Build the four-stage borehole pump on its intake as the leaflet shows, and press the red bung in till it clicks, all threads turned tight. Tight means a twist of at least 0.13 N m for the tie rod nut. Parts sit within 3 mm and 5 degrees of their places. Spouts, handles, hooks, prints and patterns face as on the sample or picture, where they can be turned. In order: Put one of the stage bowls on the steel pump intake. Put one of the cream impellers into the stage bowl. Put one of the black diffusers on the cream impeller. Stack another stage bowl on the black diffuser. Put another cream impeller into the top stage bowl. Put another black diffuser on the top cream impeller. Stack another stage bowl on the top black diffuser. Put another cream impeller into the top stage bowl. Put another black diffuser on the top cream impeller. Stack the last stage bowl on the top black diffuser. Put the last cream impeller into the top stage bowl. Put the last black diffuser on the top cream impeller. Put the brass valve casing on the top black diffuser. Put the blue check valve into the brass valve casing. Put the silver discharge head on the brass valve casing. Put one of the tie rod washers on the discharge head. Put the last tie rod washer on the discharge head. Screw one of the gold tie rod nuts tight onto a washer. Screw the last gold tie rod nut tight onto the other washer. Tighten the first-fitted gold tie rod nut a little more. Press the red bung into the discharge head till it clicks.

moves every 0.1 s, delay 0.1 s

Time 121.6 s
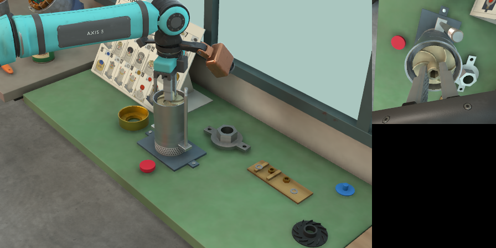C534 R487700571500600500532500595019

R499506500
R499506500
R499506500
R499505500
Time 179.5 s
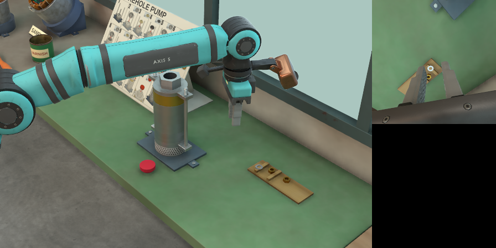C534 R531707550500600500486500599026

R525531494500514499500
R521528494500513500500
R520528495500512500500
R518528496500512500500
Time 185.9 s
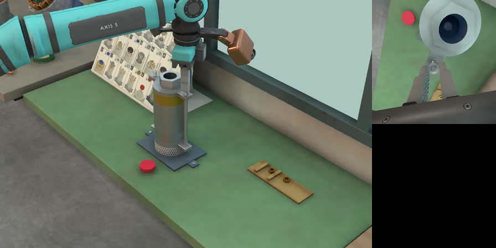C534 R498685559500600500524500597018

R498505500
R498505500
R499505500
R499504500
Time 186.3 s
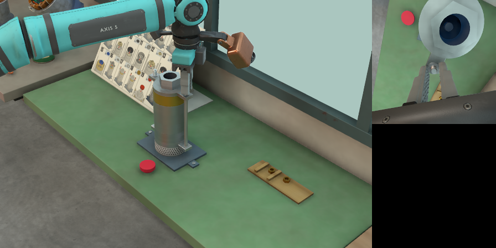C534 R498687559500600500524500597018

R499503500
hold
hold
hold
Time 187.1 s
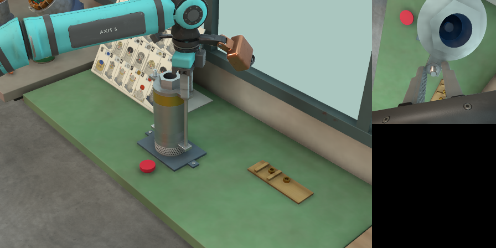C534 R498689559500600500524500597026

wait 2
R499487500
R499476500500499500500
R501470499500496500500
R506473497500491500500
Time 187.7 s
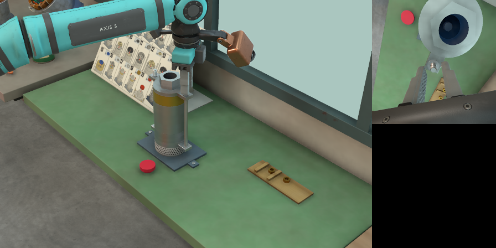C534 R498685559500600500524500597026

R514484494500485500500
R522496491500479500500
R526506490500476500500
R527512490500475500500
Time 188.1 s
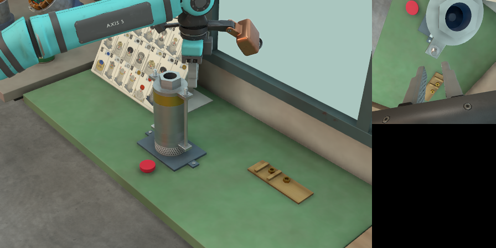C534 R504681557500600500506500600026

R526515490500475500500
R526516489500475500500
R526517489500476500500
R525518490500476500500
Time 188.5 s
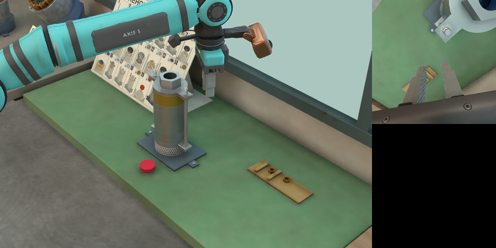C534 R513686554500600500477500597026

R525519491500475500500
R524519490500475499500
R525519490500475499500
R524519490500476499500
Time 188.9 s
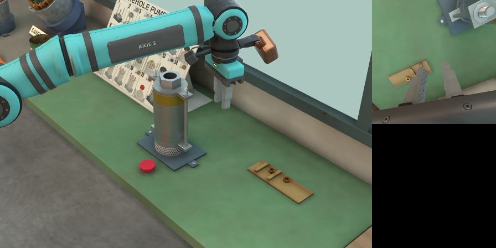C534 R521692551500600500453500588026

R524520491500475500500
R524520491500475500500
R524520491500475500500
R523520490500476500500
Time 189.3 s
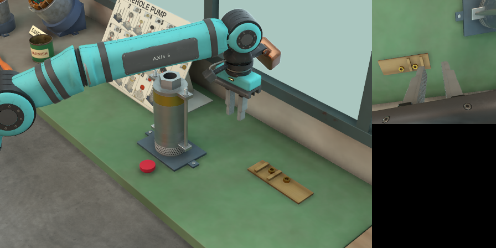C534 R529699548500600500430500571026

R523520490500476500500
R523521491500476500500
R523521491500475500500
R523521491500475500500
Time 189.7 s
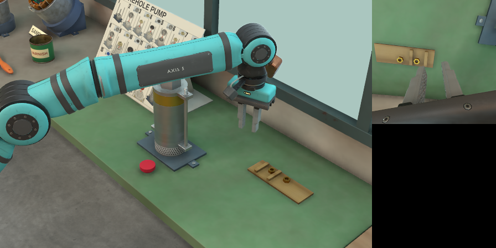C534 R539707544500600500411500546026

R523521491500475500500
R523521491500475500500
R523522491500475500500
R522522491500476500500
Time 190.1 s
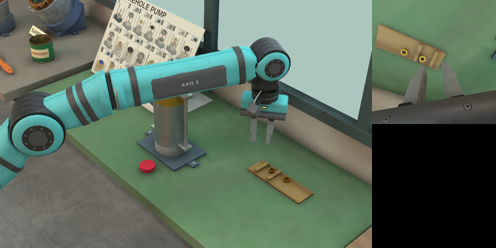C534 R547714541500600500402500518026

R522522491500476500500
R522522491500476499500
R522523491500475499500
R521523491500475500500
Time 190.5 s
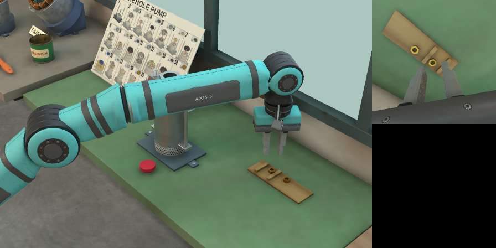C534 R555722538500600500401500489026

R520523492500476500500
R519522493500477500500
R514519494500481500500
R509514496500486500500
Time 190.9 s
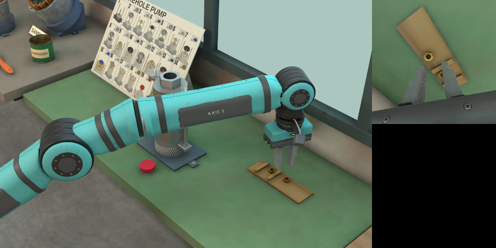C534 R562730536500600501407500462026

R504508498500492500500
hold
hold
hold
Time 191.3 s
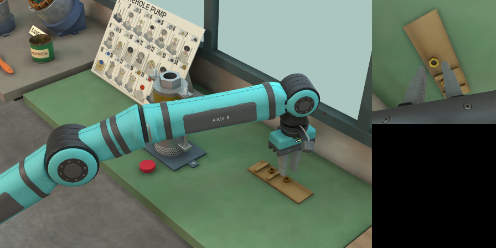C534 R564734535500600501412500453026

hold
R498505500
R499513500499499500500
R499518500
R499517501
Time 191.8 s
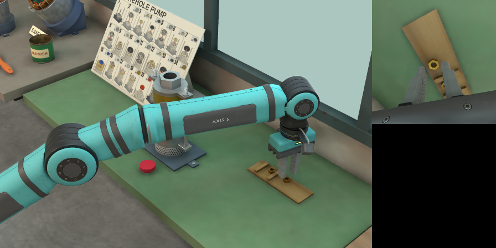C534 R564736535500600500412500453026

R498512500
hold
R498501500
R498499500500500499485
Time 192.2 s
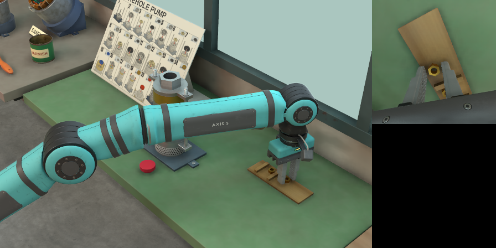C534 R564741535499600500412499453026

hold
hold
R499498500
R499498500500500500494
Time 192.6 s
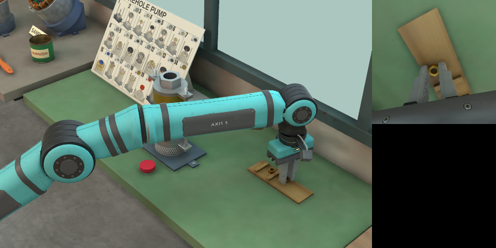C534 R564741535500600500412500453016

hold
hold
R497489500500499500500
R493478500500497500500
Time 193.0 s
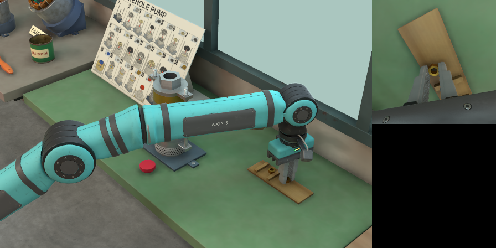C534 R564741535500600500412500453016

R484463501500493500500
R474451503500488500500
R465445507500484500500
R460444511500483500500
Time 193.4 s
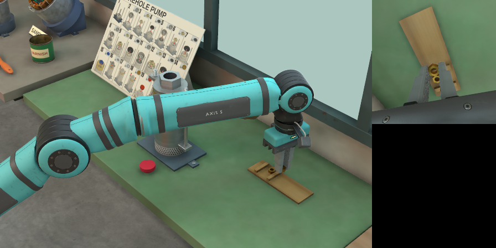C534 R559729535500600500417500445016

R457447515500482500500
R455449517500482500500
R453451520500482500500
R452452523500482500500
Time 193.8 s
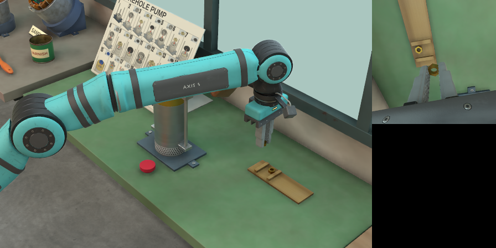C534 R545712540500600500430500429016

R452454525500482500500
R451456526500482500500
R450459528500482501500
R449460530500482501500
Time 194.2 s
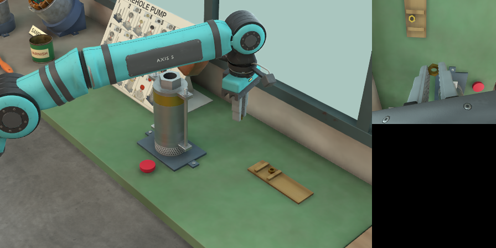C534 R530697548500600500446500416016

R449462531500483500500
R449464532500482500500
R448465533500482500500
R447468534500482500500
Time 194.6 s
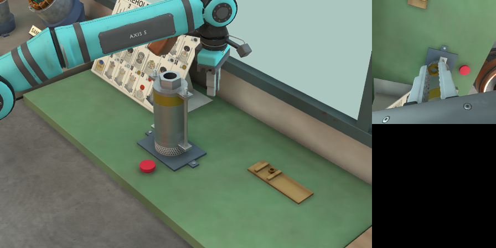C534 R513685558500600500465500406016

R447471535500482501500
R446474536500482500500
R445479538501482501500
R445485538501482500500
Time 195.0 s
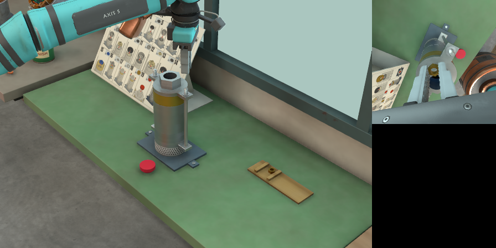C534 R496676570500600499485500401016

R449498536500483500500
R455512532500484500500
R469521522500488501500
R482522512501491500500
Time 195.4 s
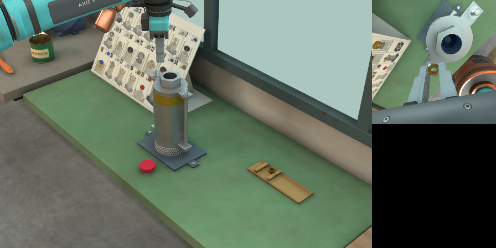C534 R480677582500600500505500400016

R493516504
R497508501
hold
hold
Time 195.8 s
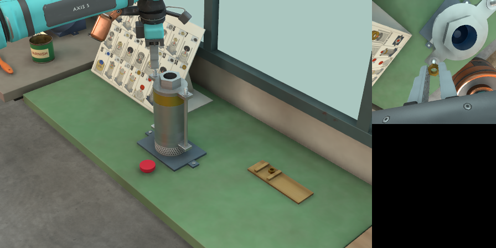C534 R477682584500600500511500401016

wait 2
R499500500
R499502500
R499504500
R499504499499500500500
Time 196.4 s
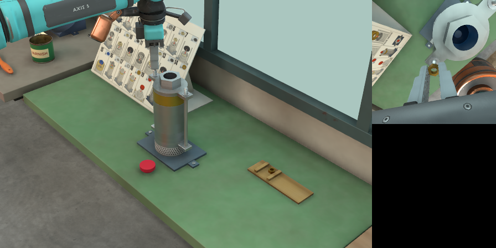C534 R477683584500600500511500401016

R499505499
R499505499
R499505500
R499505500
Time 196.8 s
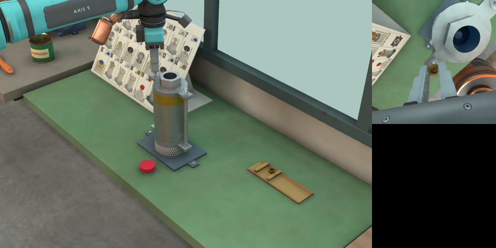C534 R477685584500600500511500401016

R499505500
R499504500
R499502500
hold
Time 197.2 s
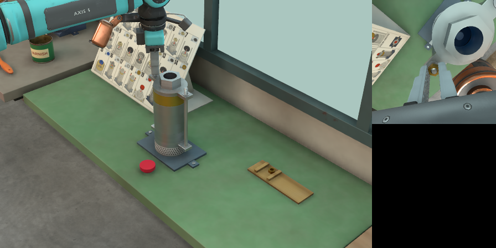C534 R477687584500600499511499401016

hold
hold
R499499500501523500500
R499499500501546500500
R499499500500563500500
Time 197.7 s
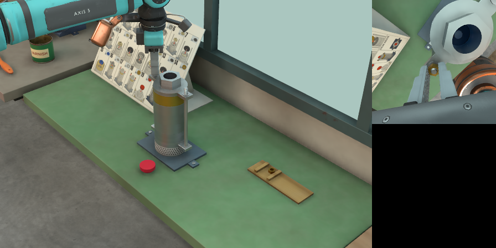C534 R477687583500600500498500400016

R499499500500568500500
R499499500501570500500
R499499500501571499500
R499499500500571499500
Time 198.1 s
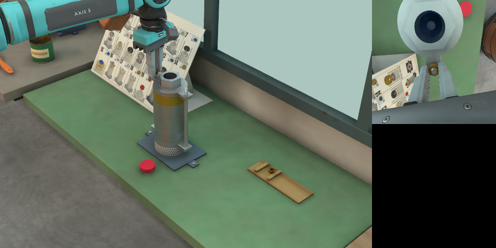C534 R477687583499600500428499430016

R499499500500570499500
R499499500500570499500
R499499500500571499500
R499499500500571499500
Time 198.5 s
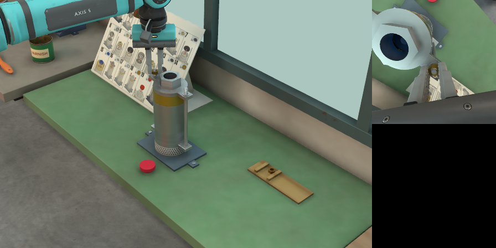C534 R477687583499600500400499505016

R499499500500571499500
R499499500500571499500
R499499500500571499500
R499499500500571499500
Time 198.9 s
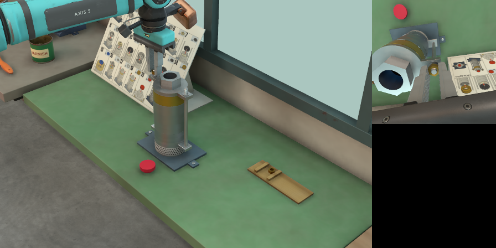C534 R477687583499600500436499576016

R499499500500570499500
R499499500499570500500
R499499500499571500500
R499499500499571500500
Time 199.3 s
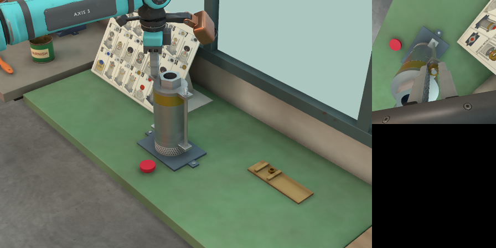C534 R477687584500600501511500599016

R499499500499571500500
R499499500499571500500
R499499500499571500500
R499499500499571500500
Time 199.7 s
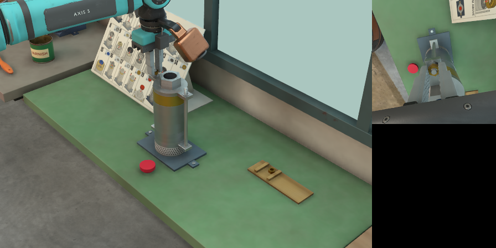C534 R477687584500600500581500559016

R499498500500570500500
R499498500500570500500
R499498500500569500500
R499498500500562500500
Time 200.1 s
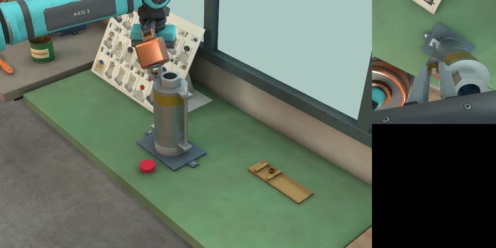C534 R477687584500600500598500482016

R499498500500551500500
R499498500500536500500
R499498500500524500510
R499498500500513500509
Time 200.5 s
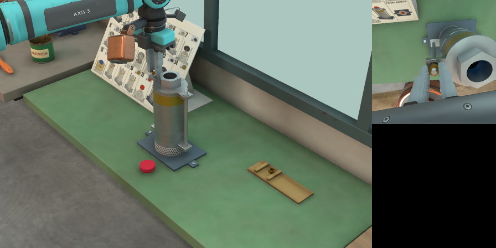C534 R477687584500600500573500432016

hold
hold
R499499500500496500500
R499499500500477500500
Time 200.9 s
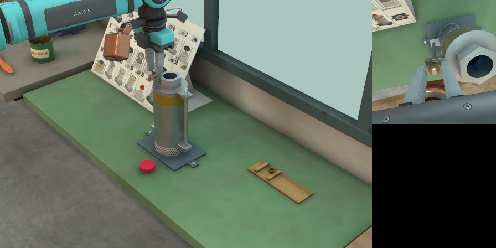C534 R477687584500600500568500427025

R499499500500455500500
R498499500500439500500
R498498499500432500500
R498498499500430500500
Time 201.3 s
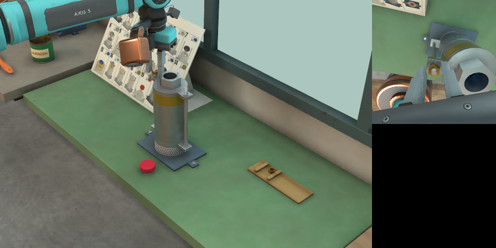C534 R477687584500600500595500468025

R499498500500429500500
R499499500500429500500
R499499500500429500500
R499499500501429499500
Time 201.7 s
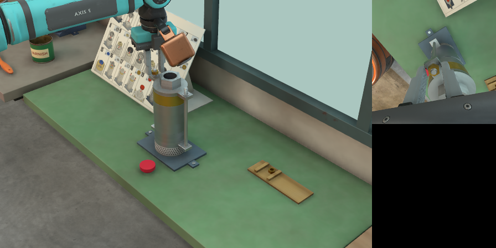C534 R477687584499600500588501547025

R499498500501429499500
R499498500501429499500
R499498499500429500500
R499499499500429500500
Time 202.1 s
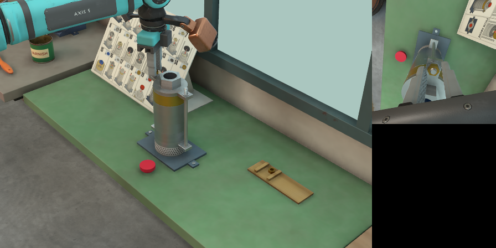C534 R477687584500600500525500597025

R499499500500429500500
R498499500501429500500
R498498500501429500500
R499498499501429500500
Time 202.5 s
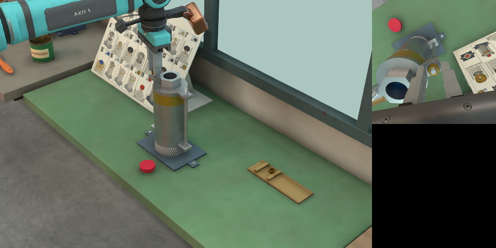C534 R477687584500600500446500584025

R499499499500430500500
R499499500500430500500
R499499500500429500500
R499499500500429500500
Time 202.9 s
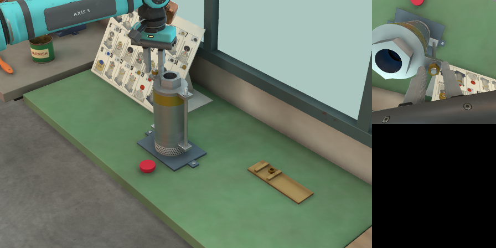C534 R477687584500600500402500519025

R499499500500429501500
R499499500500429501500
R499499500500431501500
R499498499500439500500
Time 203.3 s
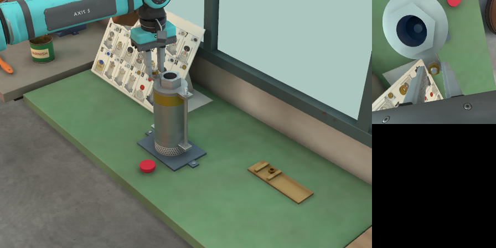C534 R477687584500600500414500449025

R499498499500449500500
R499498500500464500500
R499499500500476500500
hold
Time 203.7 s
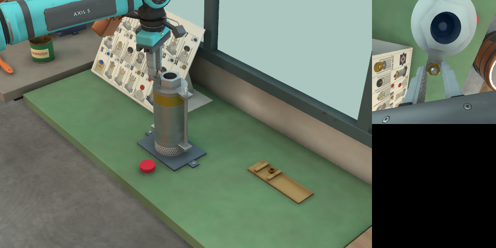C534 R477687584500600500464500407025

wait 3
R499499500500500500500
hold
R499499500500500500487
hold
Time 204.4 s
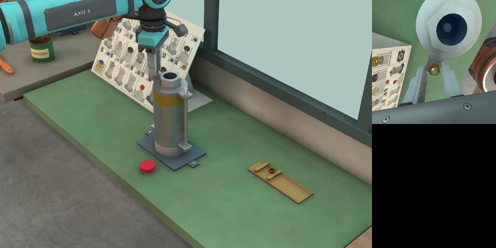C534 R477687584500600500470500404025

hold
R499498500
hold
R499498500500500500494
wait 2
R499498500500522500500
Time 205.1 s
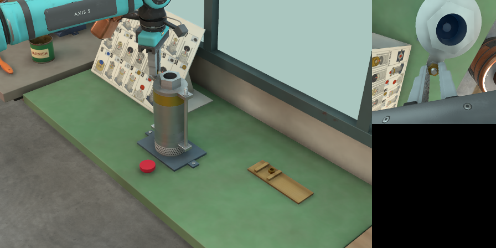C534 R477687584500600500470500404016

R499498500500545500500
R499498500500563500500
R499498500500569499500
R499498500500570499500
